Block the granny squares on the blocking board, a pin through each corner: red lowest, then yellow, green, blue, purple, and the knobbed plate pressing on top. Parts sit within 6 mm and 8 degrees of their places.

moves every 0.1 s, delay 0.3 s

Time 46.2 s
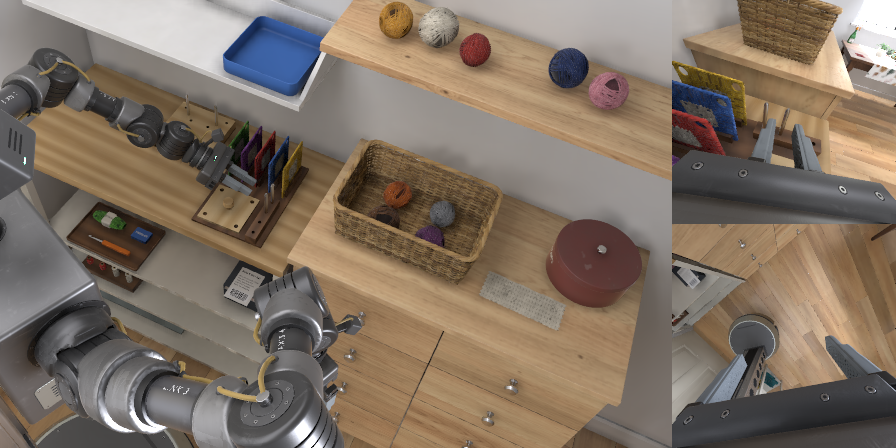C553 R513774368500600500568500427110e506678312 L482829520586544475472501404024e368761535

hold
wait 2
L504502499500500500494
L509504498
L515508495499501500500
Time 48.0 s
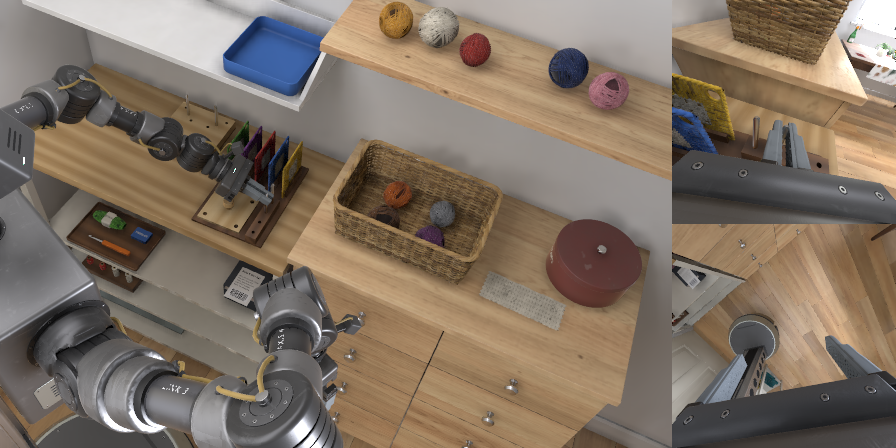C553 R513774368500600500568500427110e506678312 L492835517586544474471500404007e381767529

L500485500
L499476501500499500500
L496471502500498500500
L487474508500494500500
L477481515500490500500
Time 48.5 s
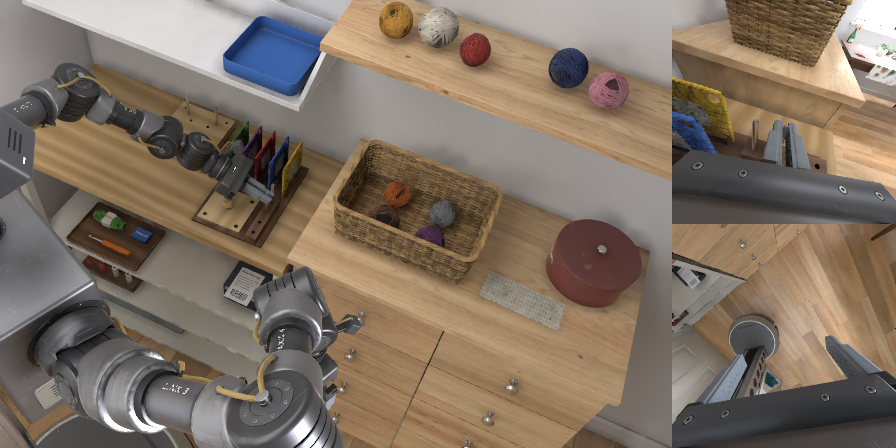C553 R513774368500600500568500427110e506678312 L493832517586544474471500404007e380765530

L466489524500483500500e461491512
L459493532500479500500e457494510
L456496538500475500500e456498507
L457498543499472499500e458502503
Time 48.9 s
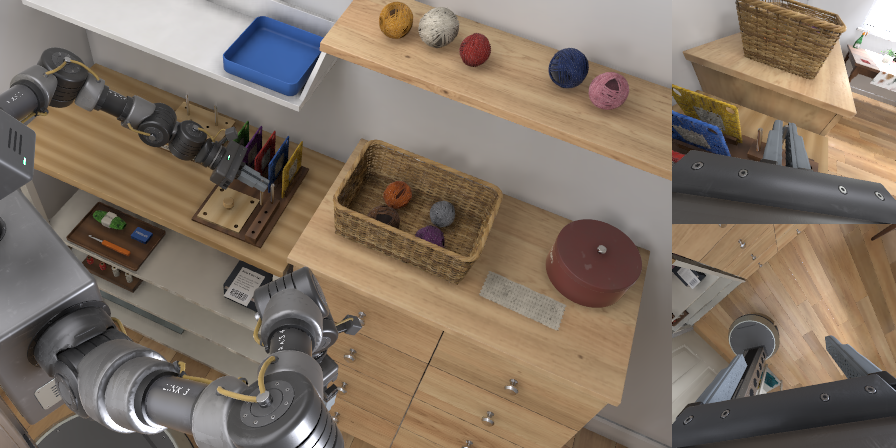C553 R513774368500600501568501427110e506678312 L488823520587544480478500402007e373759535

L457500547500470499500
L458501548500470500500
L460502549500471500500
L461503550500472500500
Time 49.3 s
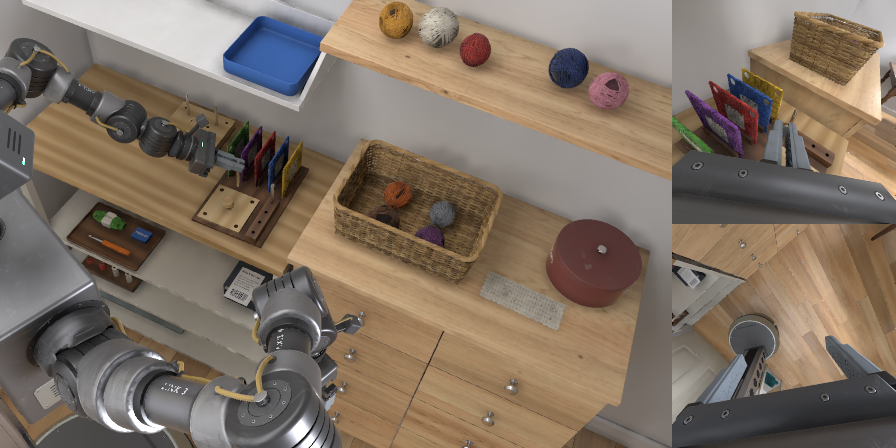C553 R513774368500600500568500427110e505678312 L472821534589544509510500401007e356758538

L463505549500475500500e486502499
L467505546500479500500e490499500
L474505539500485500500
L481503530501490500500
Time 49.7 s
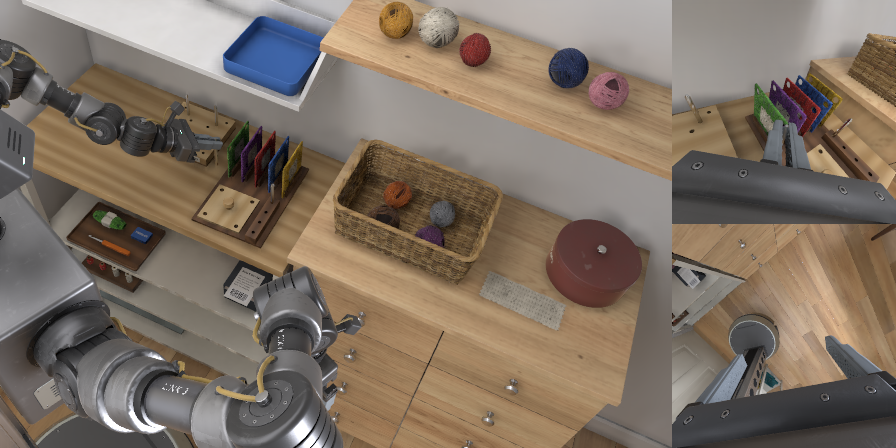C553 R513774368500600501568500427110e506678312 L456821553579544543548499412007e345760537

L488502519501494500500
L494502510500497500500
hold
L500500501
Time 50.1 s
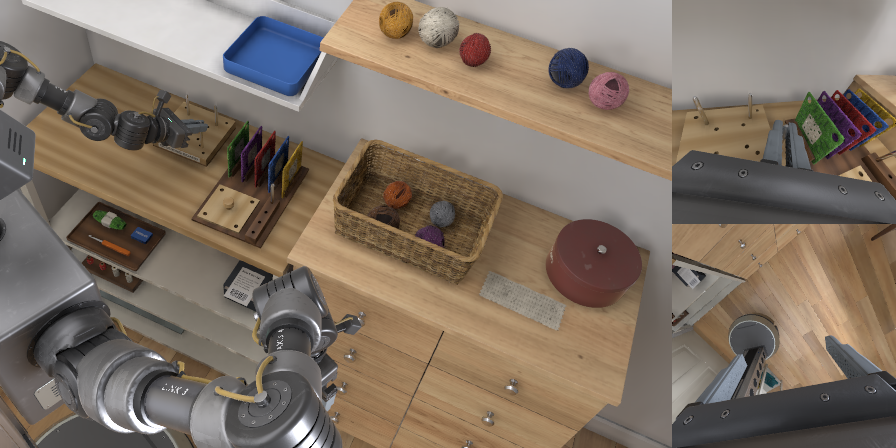C553 R513774368500600500568500427110e505678312 L445823569568544559566499425007e341760537

hold
hold
hold
L499502504
L499505509501500501500
